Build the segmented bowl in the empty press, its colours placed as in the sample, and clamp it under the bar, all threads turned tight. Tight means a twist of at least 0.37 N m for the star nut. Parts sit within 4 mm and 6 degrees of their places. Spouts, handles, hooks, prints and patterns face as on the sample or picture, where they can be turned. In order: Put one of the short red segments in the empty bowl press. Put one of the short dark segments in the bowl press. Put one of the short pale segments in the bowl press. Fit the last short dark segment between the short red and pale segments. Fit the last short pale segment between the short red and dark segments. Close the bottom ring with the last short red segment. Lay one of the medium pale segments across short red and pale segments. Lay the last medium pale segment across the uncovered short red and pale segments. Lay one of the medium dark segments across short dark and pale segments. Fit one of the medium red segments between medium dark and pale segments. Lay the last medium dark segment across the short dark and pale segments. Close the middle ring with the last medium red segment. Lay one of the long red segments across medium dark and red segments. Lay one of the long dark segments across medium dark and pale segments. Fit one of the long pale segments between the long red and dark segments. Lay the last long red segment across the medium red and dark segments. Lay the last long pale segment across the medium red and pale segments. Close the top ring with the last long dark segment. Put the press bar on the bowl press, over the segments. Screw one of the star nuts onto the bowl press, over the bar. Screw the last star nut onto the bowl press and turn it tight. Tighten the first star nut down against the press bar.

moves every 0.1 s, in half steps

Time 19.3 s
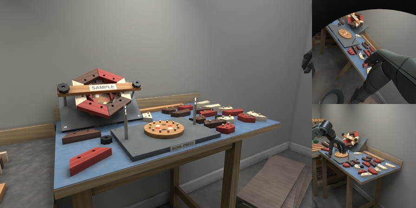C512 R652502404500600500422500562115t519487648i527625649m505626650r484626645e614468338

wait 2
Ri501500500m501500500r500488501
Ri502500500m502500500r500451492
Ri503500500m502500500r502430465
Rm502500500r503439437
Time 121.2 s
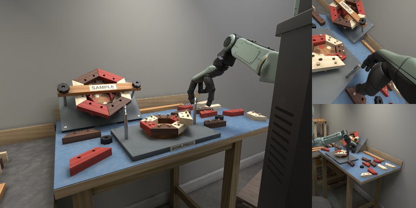C512 R552538444499600499435500576057t520518648i531595650m508594650r487549580e582500341

R557504552502554499500
R559504547503554497500
R561504546503556497500
R562504542500556497500
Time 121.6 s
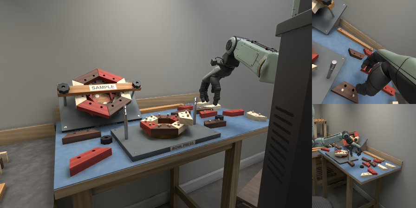C512 R565539454499600500472500596057t520518648i531595650m508594650r487549580e582500343

R563504539500556497500
R563504536502556499500
R566506534502556499500
R569506531500556497500
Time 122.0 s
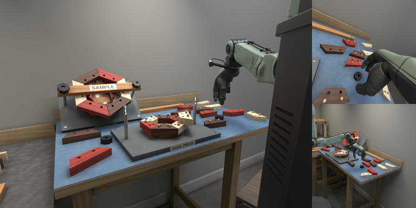C512 R580540462499600500515500599057t520518648i531595650m508594650r487549580e582501347

R571506527500556497500
R571508525500556497500
R572508522500554497500
R575510519500554497500
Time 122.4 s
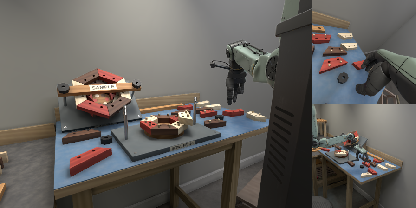C512 R596542467499600500554500584057t520518648i531594650m508594650r487549580e582500354

R576512518500556497500
R575514514499556498500
R577514512499556498500
R576516511500554497500
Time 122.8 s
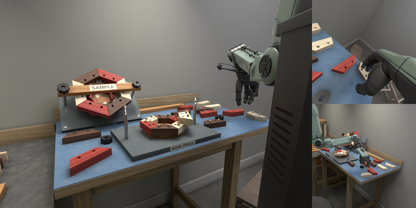C512 R613545471499600500584501554057t520518648i531594650m508594650r487549580e583499364

R572520509500550497500
R562522509499544498500
R552524507499536498500
R539524504499528498500
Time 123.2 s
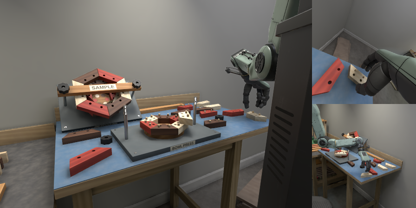C512 R626550472499600500597501525057t520518648i531594650m508594650r487549580e585497374

R530522502499520498500
R516512500500510497500
hold
R498498501500500500500
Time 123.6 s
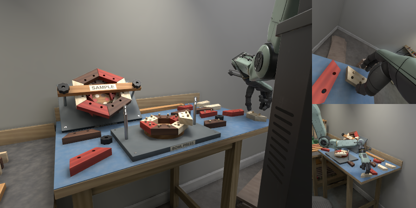C512 R629552472500600500598500518057t520518648i531594650m508594650r487549580e586496377

hold
R500502500
R500516500
R500530500
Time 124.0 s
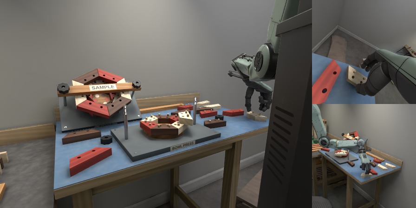C512 R629554472500600500598500518057t520518648i531594650m508594650r487549580e586496378

R500538500
R500540500
R500530500
R500518500
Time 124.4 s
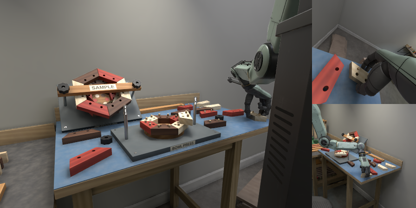C512 R629562472500600500598500518057t520518648i531594650m508594650r487549580e586496378

hold
R500502500
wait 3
Rt500503500i500496500m500497500
Rt500505500i500495500m500495500
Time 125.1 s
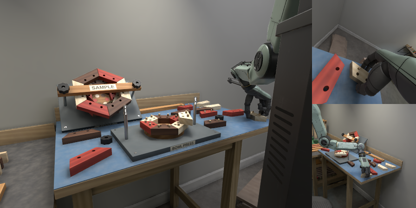C512 R629562473500600500598500518056t520519648i531594650m508593650r487549580e586496378

Ri500495500
Rt500504500i500495500m500495500
Rt500503500i500495500m500496500
Rt500503500i500495500m500496500
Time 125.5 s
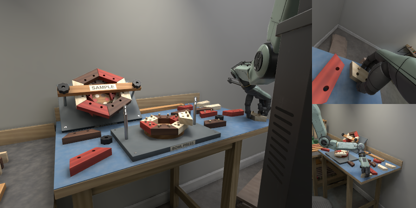C512 R629562473500600500598500518044t520524648i531587650m508587650r487549580e586496378

Rt500503500i500495500m500496500
Rt500499500i500499500m500501500
Rt501515497i499493498m500494498r500500498
Rt502530492i498486496m500487495r500500496
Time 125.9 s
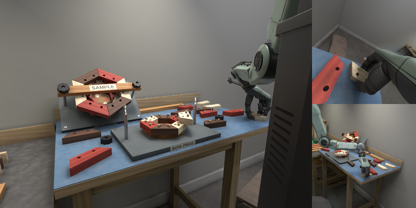C512 R629563472500600500598500518040t520525648i531584650m508585649r487549579e586496378

Rt504541486i497480494m499481493
Rt504539487r500500496
R492486499500496500500t504540487i498479494m499481493r500500497
R477464498500488500500t504539487r500500497
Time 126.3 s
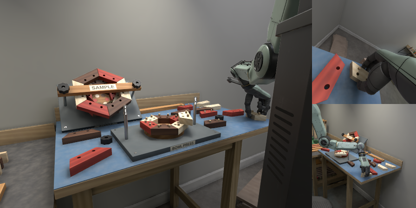C512 R628560472500600500598500521038t520527648i531584650m508584649r487549574e586496377

R455452498500476500500r500501497
R429454495500462500500
R411460492500454500500r500501497
R403468491500448500500
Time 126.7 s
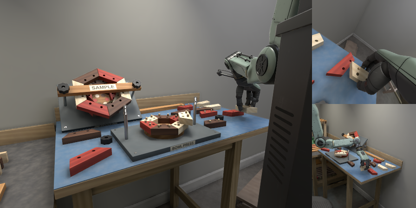C512 R611551471501600500587499549038t520527648i531584650m508584649r487550571e583499368

R400474491498446501500r500501497
R402476490500446503500
R400476488500444503500
R401476485501444502500t504540486r500501499
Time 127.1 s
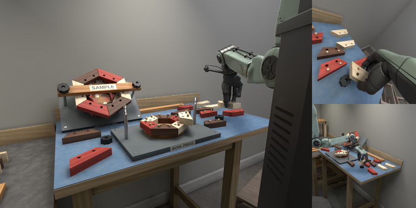C512 R589545469501600500559500581038t520527648i531584650m508584649r487551568e581500358

R401474482501444502500
R401474482500444503500
R403476478500444503500
R403476476500444503500
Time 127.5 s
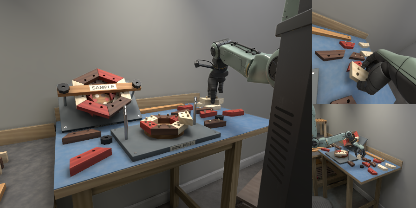C512 R567539464501600500520499598038t520527648i531584650m508584649r487552568e581500351

R405474472498444501500
R408474469498444501500
R407476465498444504500
R407476462498444504500
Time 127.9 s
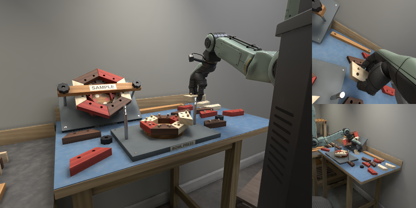C512 R546534456501600500477500597038t520527648i531584650m508584649r487552568e582501349

R409480461500444503500
R411490456498444501500
R413502452498444501500
R414510451500444503500
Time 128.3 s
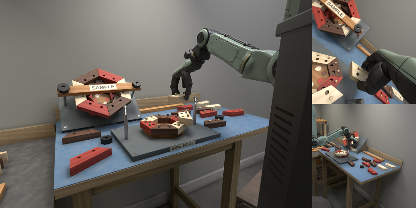C512 R527532446501600501438500579038t520527648i531584650m508584649r487552568e581501350

R414516448498444504500
R415518446497444503500
R413516444498444501500
R415518440498446501500
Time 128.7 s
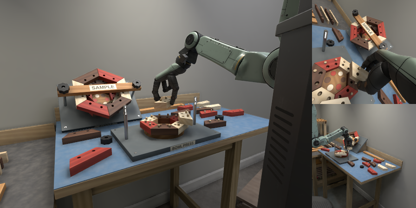C512 R508536434501600501411501546038t520527648i531584650m508584649r487552568e580500352

R419516442497448503500
R428514445497450503500
R439516454498458501500
R450516463500466503500
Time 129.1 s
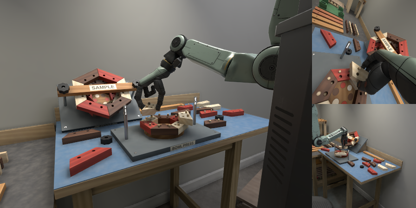C512 R493540422501600501401501512038t520527648i531584650m508584649r487552568e575500357

R460516470497474503500
R474514480497482503500
R486510489498490501500
R493504495t505540486
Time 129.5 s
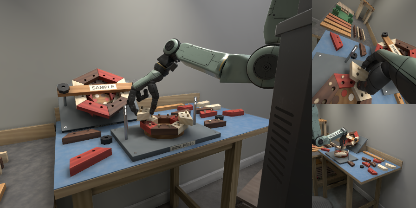C512 R488542418500600500400500500038t520527648i531584650m508584649r487552568e573500359

hold
hold
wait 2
R501504502500502500500
R501508502
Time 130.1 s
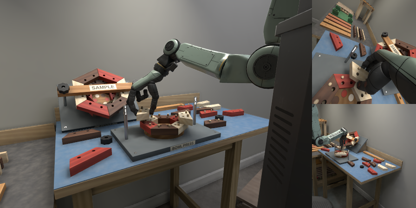C512 R488543418500600500400500501038t520527648i531584650m508584649r487552568e573500359

R501508502
R501506502
R500506500
R500508500
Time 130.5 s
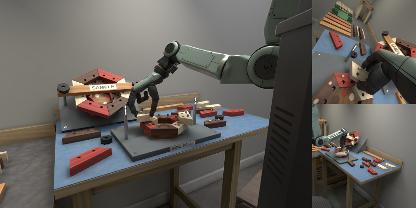C512 R488545419500600500400500501038t520527648i531584650m508584649r487552568e573500359

R502512499
R502516499
R503518500
R503516500
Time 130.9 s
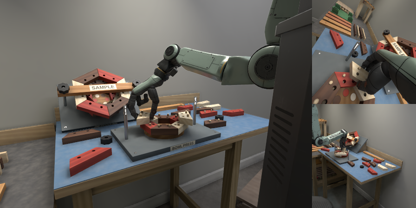C512 R488547419500600500400500501038t520527648i531584650m508584649r487552568e573500358

hold
hold
R503508500t502521495i498489497m499490497
R503506500t501500500i500499500m500499500
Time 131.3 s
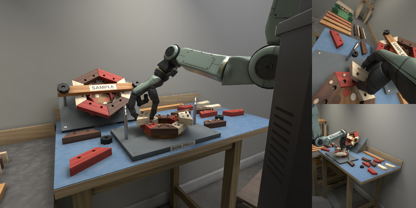C512 R488547419500600500400500501038t520527648i531584650m508585649r487552568e573500358

R503504500t500499500i500501500m500501500
hold
R502502499t499500500i500501500
R502498499t500499500m500500499
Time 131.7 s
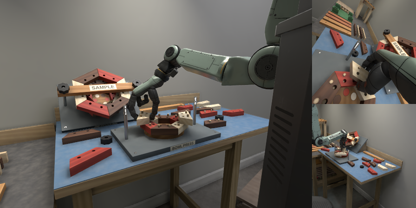C512 R488548419500600500400500501043t520525648i531587650m508587649r487552568e573500358

R502496499t500495500i500504500m500504500r500500501
R501492502t500492500i500509500m500509500r500498505
R503472503500502500500t500494500i499508500m500510501r500499506
R506452508500504500500i499504500m500505500r500499506
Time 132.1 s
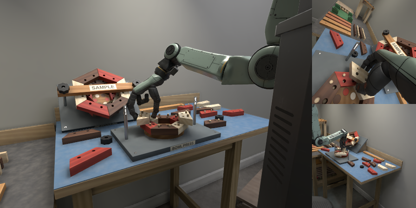C512 R488545419500600500400500502057t520519648i531594650m508595649r487550572e573500358

R518454519500508500500i499500500m500499500r500499506
R531466534502514499500t499500500i500499500r500499505
R547484552504522499500r500499504
R560496565504528499500
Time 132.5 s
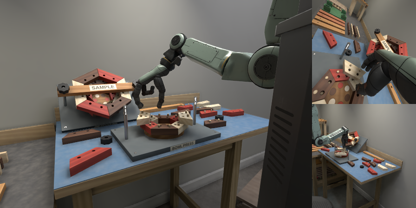C512 R495537426500600502401500513057t519518648i531595650m508594649r487549578e574500359

R566504572504530499500
R568506574504530499500r500500501
R568506574506530498500
R569506575506532495500
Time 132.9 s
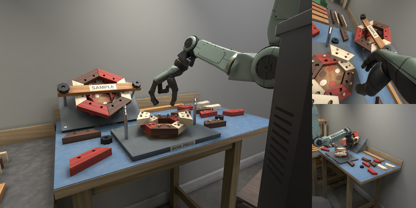C512 R510538443501600504406499535057t519518648i531595650m508594649r487549580e577500359

R569506575505532496500
R567506577506532498500
R566506575506532495500
R567506577506532495500
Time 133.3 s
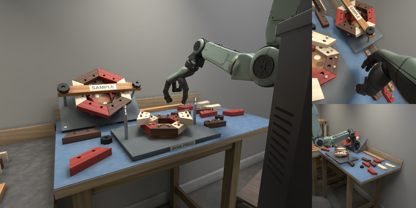C512 R526539460505600507418500557057t519518648i531595650m508594649r487549580e577499363

R567506577506530495500
R568508574506530495500
R567510577505532496500
R567512577503532495500
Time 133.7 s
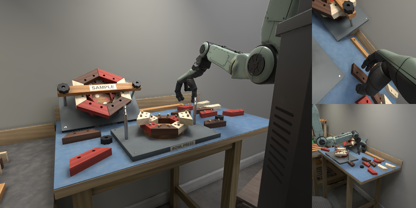C512 R541541476509599508434500575057t519518648i531595650m508594649r487549580e577498370

R567512577505532493500
R565516574505530493500
R562520571503530495500
R557522567503528495500
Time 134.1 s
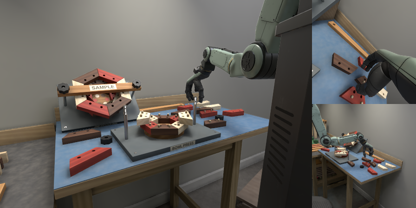C512 R556545493514599506454501589057t519518648i531595650m508594649r487549580e578495380

R549524558503522495500
R539526545505518496500
R528526534503514497500
R518522522503510497500
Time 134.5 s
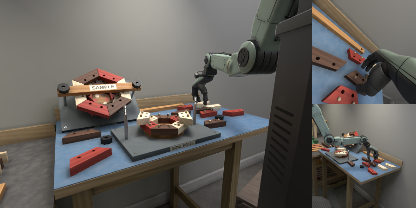C512 R565551503517598505467501594057t519518648i531595650m508594649r487549580e578493387

R509512511
hold
hold
hold
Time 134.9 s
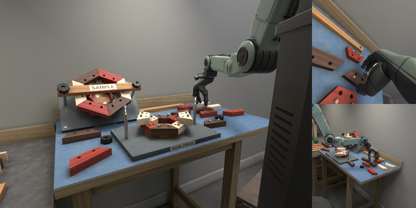C512 R566552505518598506469500595057t519518648i531595650m508594649r487549580e578492388

R498516504
R495530507
R497538505
R497538503500498500500
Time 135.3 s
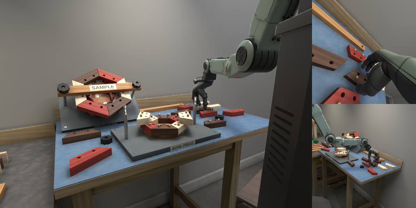C512 R566558506518598506469500595057t519518648i531595650m508594649r487549580e578492390

R500530500
R500518500
R500508500
R500502500
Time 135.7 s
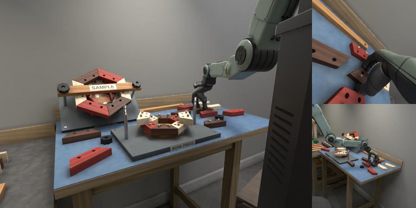C512 R566562506518598506468500595057t519518648i531595650m508594649r487549580e578491391

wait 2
Rt500503500i500497500m500497500
Rt500505500i500495500m500496500
Ri500495500m500496500
Rt500504500i500495500m500496500
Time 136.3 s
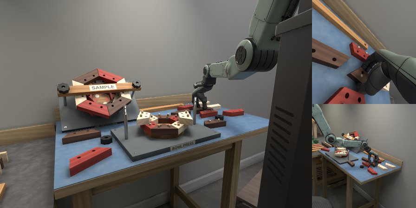C512 R566562506518598506468500595049t519522648i531590650m508590649r487549580e578491390

Rt500503500i500495500m500496500
Rt500503500i500495500m500496500
Rt500503500i500495500m500496500
Rt500499500i500499500m500496500
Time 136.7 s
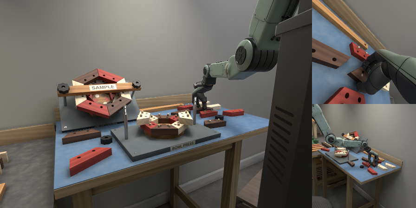C512 R566562506518598506468500595043t519524649i531585650m508586649r487549580e578491390

Ri500499500m500501500
Rt501515497i499493498m500495498r500500498
Rt503532492i498485496m499488496r500500496
Rt504542486i498479494m499481493
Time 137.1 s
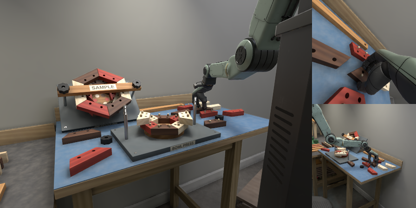C512 R566563506518598506468500595039t519526648i530584650m508584649r487549577e578491390

R496488495t504539487r500500496
R490464490t504540487i498478494m499481493r500500497
R474452477500498500500r500500497
R455458457r500501497
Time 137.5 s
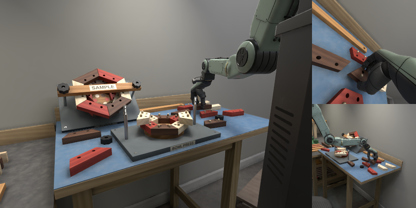C512 R562555502518598507467500595038t519526648i531584650m508584649r487549573e577493387

R441468440499496498500
R431472430499494498500t505540486r500501497
R430474426
R433476423498496501500r500501497
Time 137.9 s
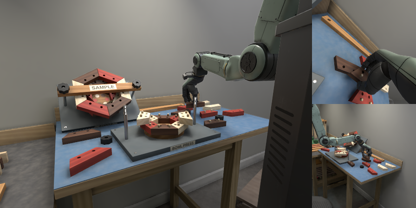C512 R547549486518598507465500594038t519526648i531584650m508584649r487550570e575497374

R433476420498494501500
R436476418498494501500
R439476415498496501500r500501499
R444478412497496500500
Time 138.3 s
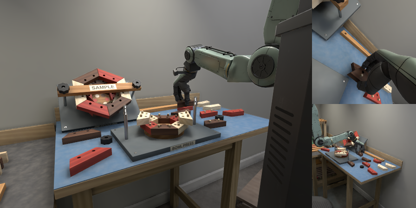C512 R533543468518598508461499592038t519527648i531584650m508584649r487551568e576499362

R450478409497494500500
R454480406498494501500
R460482403500494500500
R466482401499494498500
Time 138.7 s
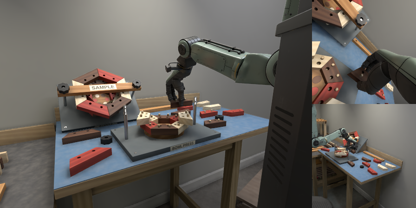C512 R523539447518598509457499590038t519527648i531584650m508584649r487552568e580500350

R471484400497494500500
R475484396498494501500
R480488395498496501500
R486494393497496500500
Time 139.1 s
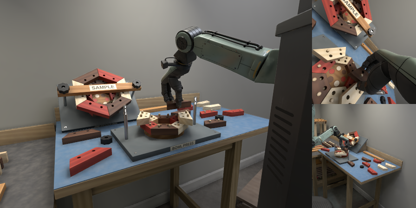C512 R518535424517598510454499589038t519527648i531584650m508584649r487552568e590500341

R489498398497494500500
R491502407
R493508418497496500500
R494514433497496500500
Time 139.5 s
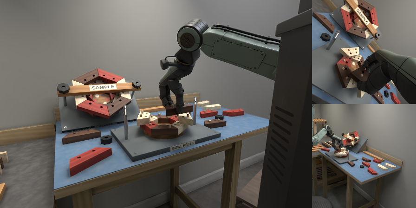C512 R517536404517598511451499587038t519527648i531584650m508584649r487552568e601498339

R497518451
R498520468497498500500
R498516481
hold
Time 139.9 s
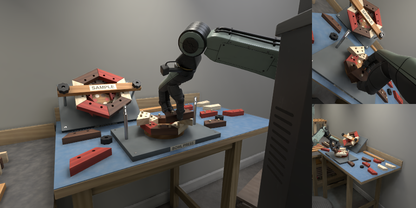C512 R516539398517598510450500587038t519527648i531584650m508584649r487552568e605497340

hold
hold
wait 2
R498504501500502500500
R497512503501504502500
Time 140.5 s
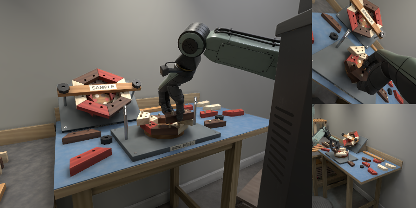C512 R516540398517598509451500587038t519527648i531584650m508584649r487552568e605497340

R497516503
R498516504
R500514503
R498510501
